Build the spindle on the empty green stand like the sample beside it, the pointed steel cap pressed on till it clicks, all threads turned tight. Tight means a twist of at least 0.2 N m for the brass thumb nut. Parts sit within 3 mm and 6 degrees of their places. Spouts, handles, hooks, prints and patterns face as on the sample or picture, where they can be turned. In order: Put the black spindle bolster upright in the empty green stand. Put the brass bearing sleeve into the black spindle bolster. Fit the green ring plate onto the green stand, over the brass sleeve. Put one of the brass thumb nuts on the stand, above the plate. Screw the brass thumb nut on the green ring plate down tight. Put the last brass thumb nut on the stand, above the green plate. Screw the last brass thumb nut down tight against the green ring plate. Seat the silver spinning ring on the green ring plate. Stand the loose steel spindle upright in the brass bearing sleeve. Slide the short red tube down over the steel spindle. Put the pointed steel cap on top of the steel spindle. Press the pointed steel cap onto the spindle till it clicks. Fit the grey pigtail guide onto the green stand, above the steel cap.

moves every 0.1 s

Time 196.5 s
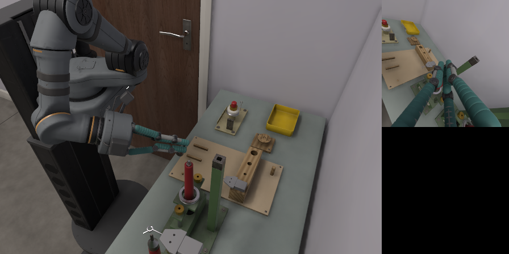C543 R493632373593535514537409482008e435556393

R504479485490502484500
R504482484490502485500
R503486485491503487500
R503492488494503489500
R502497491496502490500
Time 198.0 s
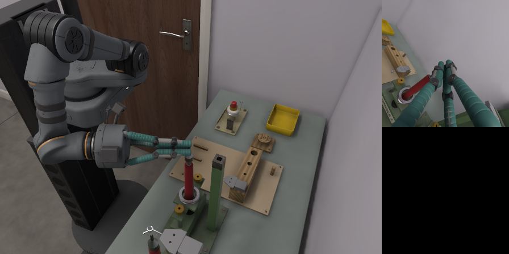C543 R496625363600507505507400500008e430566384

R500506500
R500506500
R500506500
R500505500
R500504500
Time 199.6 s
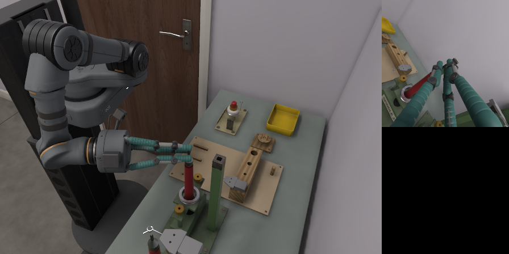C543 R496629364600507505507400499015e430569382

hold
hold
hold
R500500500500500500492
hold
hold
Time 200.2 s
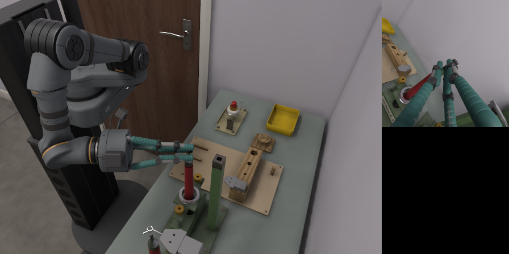C543 R497628364600507505507400499011e431569382

hold
hold
hold
hold
R500503499500500501500
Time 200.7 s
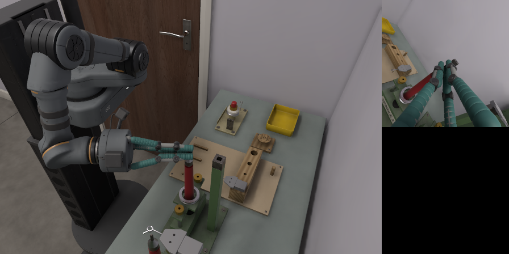C543 R497629364600507505507400499007e431569382

R501506499
R501508499500500502500
R501510499500500503500
R502510500
R501509501500499503500
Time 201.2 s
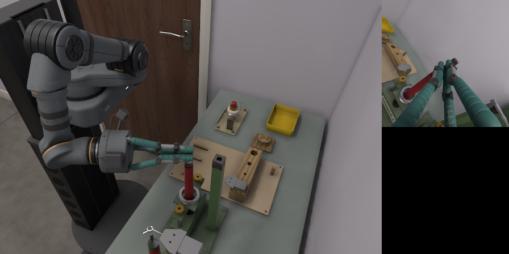C543 R497629363600507504507400499008e431569382

R501506501500499502500
R501503501
R500499501500500500500
R499496501
R499495500500500499500
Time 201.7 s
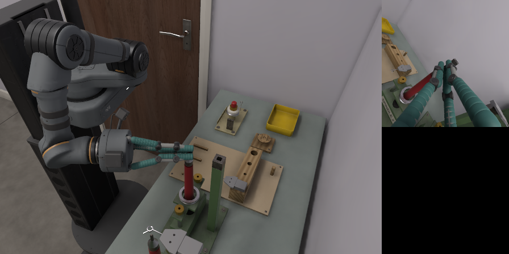C543 R497628364600507505507400499007e431569382

hold
hold
hold
R500502500
R500504501
hold
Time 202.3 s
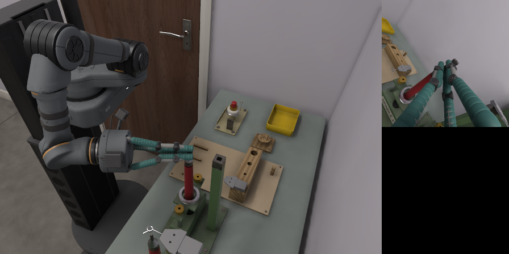C543 R497629364600506505506400499007e430569382

hold
R500500500500500500510
hold
hold
hold
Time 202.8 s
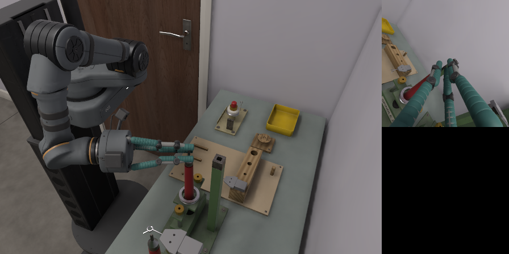C543 R497629364600506505506400499017e430569382

hold
hold
R493499500500500501500
R486498502500500502500
R483497507501501505500
R486498514502503510512
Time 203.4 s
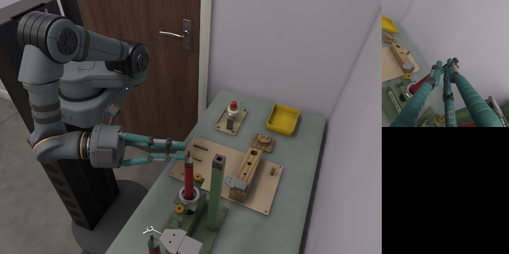C543 R491628366599512503512401498018e428566384

R497501520503504513500
R510505524503504515520
R520509522504504517500
R524511519504504518513
R526512515503504517500
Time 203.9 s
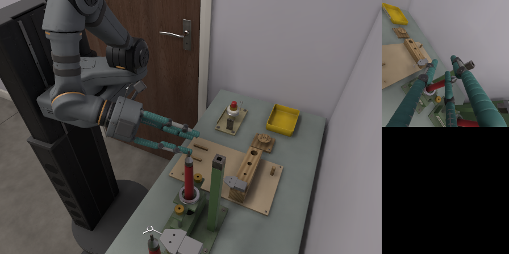C543 R499632377591542497541409490044e437549404

R527514513503504517508
R527516510504504517500
R527517508504505517507
R527518507503505517500
R527518506503505517506
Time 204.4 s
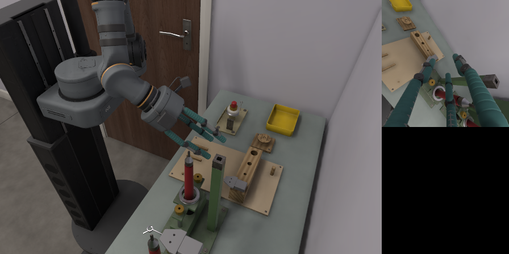C543 R514642382572569494567428480056e453542420

R526519505503505517500
R525521503503505517505
R524523502503505517500
R522524501503505517503
R520523501503505516500
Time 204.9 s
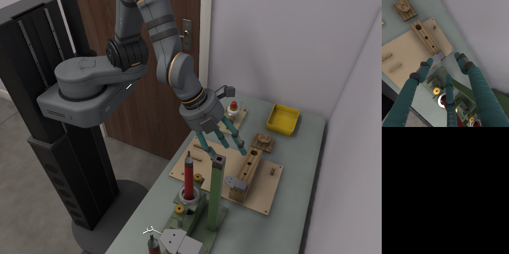C543 R526654384545589493584455470066e467543421

R518523500503505514500
R516524500503505514500
R515526501503505515500
R512529501503505515500
R508532500503505516500
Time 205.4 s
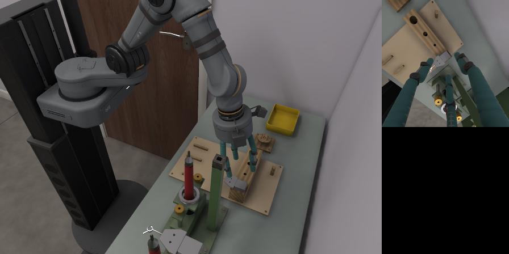C543 R534669385517598496591482462066e486551413

R505531499503505516500
R503529499503505514500
R502520499501503510500
R501508500500501504500
hold
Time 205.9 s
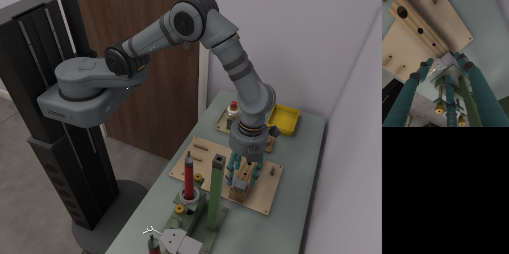C543 R536679384498600498590501456066e500565408

R499499500
hold
R500503500
R500507500
R500512500
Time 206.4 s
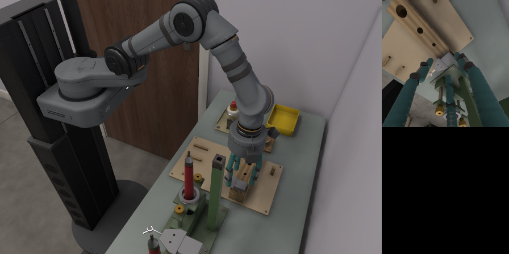C543 R536681384499600498590501456066e500565408

R500516499501499500500
R500516499
R500513499
R500508500
hold
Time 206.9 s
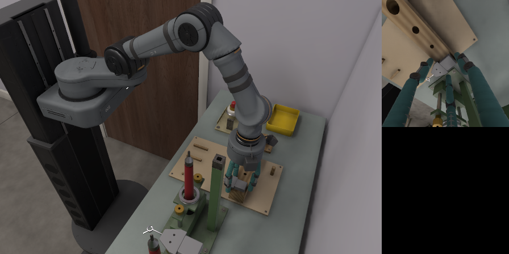C543 R535688384498600499590501457066e502570406

hold
R500500500500500500480
hold
hold
hold
hold
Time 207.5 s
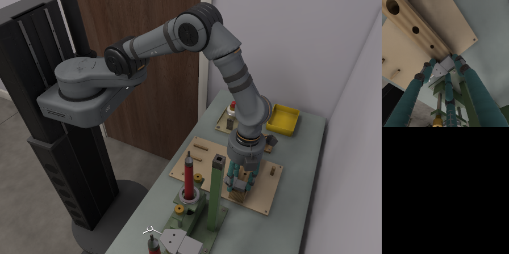C543 R535688384498600499590501457052e503570406

hold
R500500500500500500490
R500498500
R500496500
R499491500
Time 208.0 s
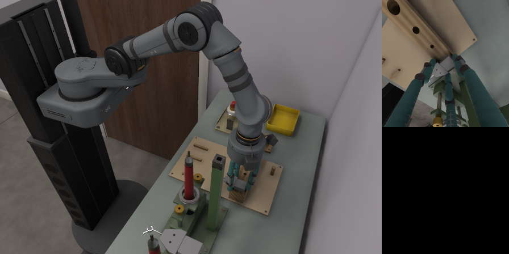C543 R536687384498600499590501457051e502569406

R499485500
R500477500
R500469500
R499461499
R497456497500500500500
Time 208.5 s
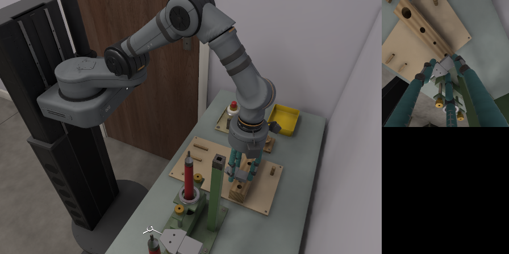C543 R535673384499600499590501457051e497561409

R496453496
R495452494
R494452492
R492452490
R489452487
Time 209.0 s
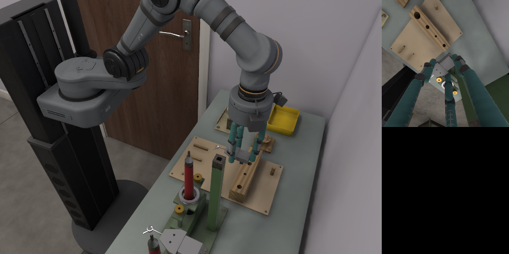C543 R532646380499600498590500457051e487550411

R487454485501501500500
R486456483
R484457480
R482459477
R480463475
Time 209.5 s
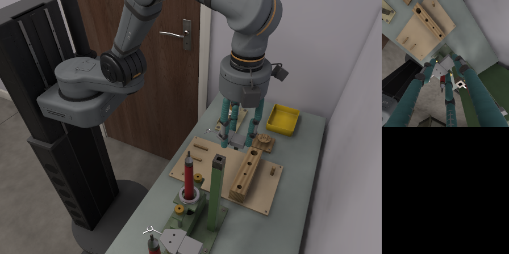C543 R524622370500600499590500456051e477545407

R479469473
R479478473
R481487475
R484496480
R489500487
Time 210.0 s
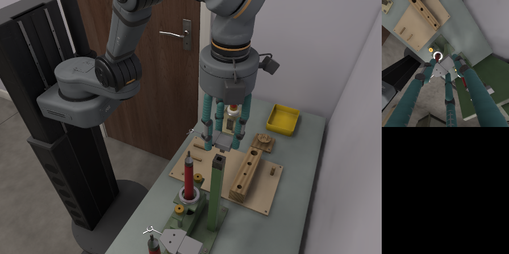C543 R514611356499600500590500456051e472545398

hold
hold
hold
R501502500500500501500
R501504500499500501500
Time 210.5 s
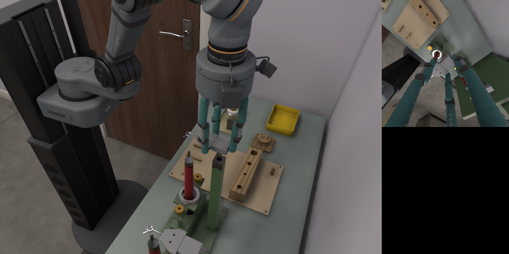C543 R513611355499600499590501456051e472545397

R501506500498500501500
R501506501497499501500
R501506501
R500506500499500501500
R499505499
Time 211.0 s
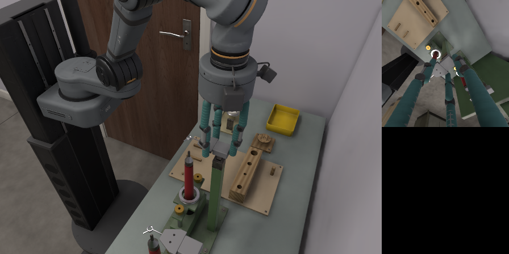C543 R513615355497600496590501457051e473545399

R500504499
R500503500
hold
hold
hold
R500503500
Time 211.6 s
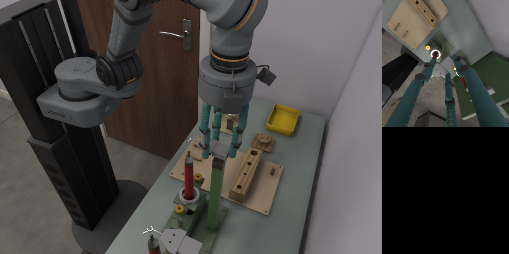C543 R513616355497600496590501457051e473545400

R500506500
R500508499
R500509499
hold
hold
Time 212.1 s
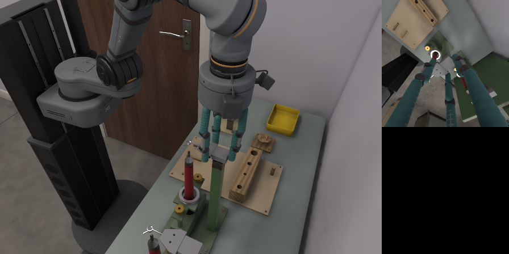C543 R513618355497600496590501457051e473545400

hold
R500504500
R500507500
R500508499
R500507499
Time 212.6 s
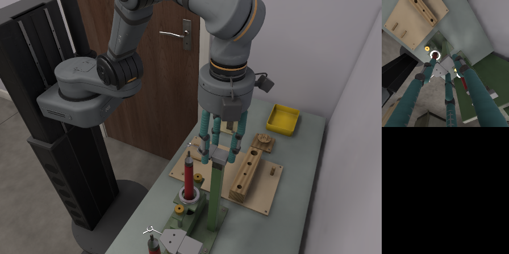C543 R513620355497600496590501457051e473545400

R500508499
R500510499
R500512499
R500514499
R500515499
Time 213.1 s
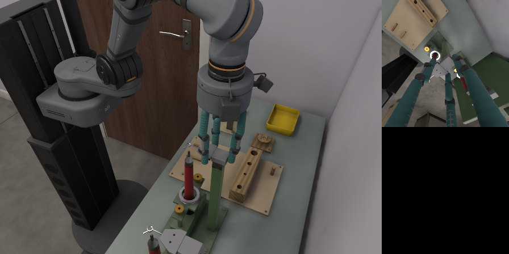C543 R513620355498600496590500457051e473545400

R500514500
R500510500
R500507500
R500503500501500501500
R500500500
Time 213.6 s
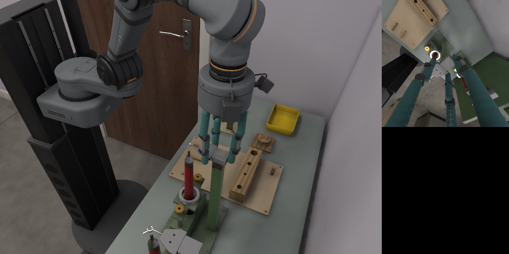C543 R513620355497600496590501457051e473545400

hold
hold
R500500500500500500510
R500500500500500500509
hold
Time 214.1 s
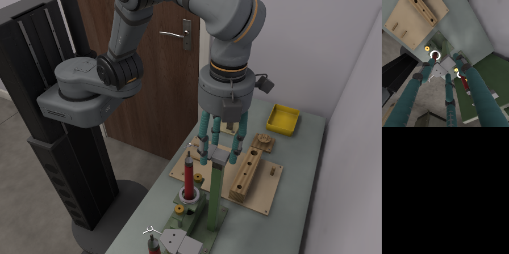C543 R513620355497600496590501457060e473545400

hold
hold
hold
R500496500
R499492501
R494488504
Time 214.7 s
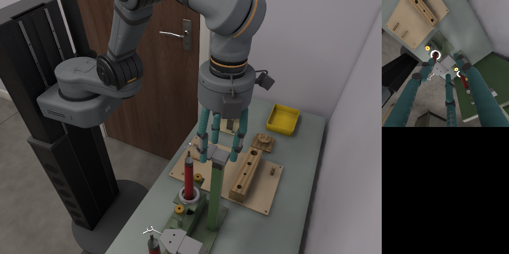C543 R513618356497600496590501457060e473544400

R490485506
R486484508
R484485509
R484487509
R486490508
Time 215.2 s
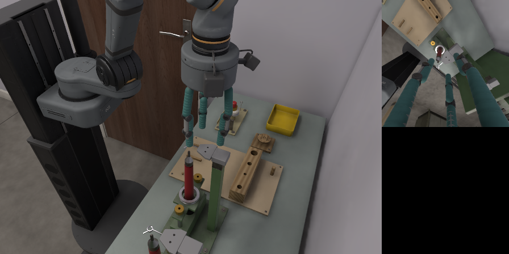C543 R505610360497600496590501457060e466541405

R491495505
R497499502
hold
hold
hold
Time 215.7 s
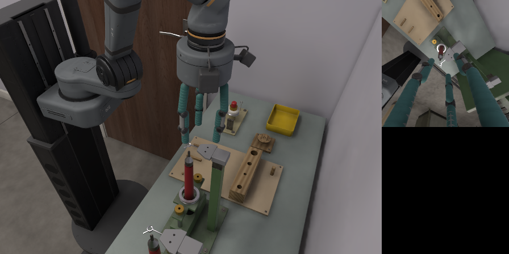C543 R503609361497600496590501457060e465540406

hold
hold
hold
hold
hold
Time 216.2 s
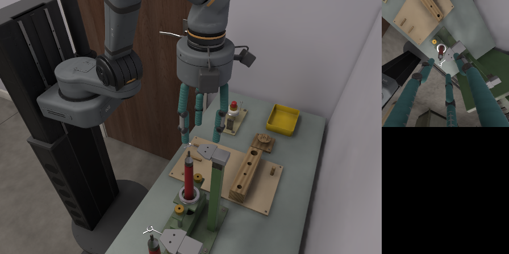C543 R503609361497600496590501457060e465540406

hold
hold
hold
hold
hold
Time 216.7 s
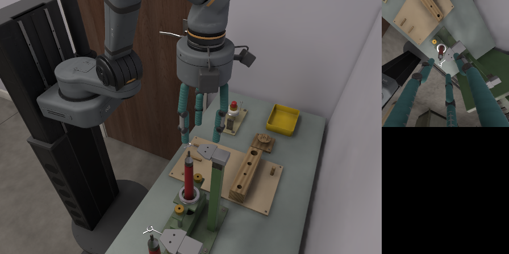C543 R503609361497600496590501457060e465540406

done
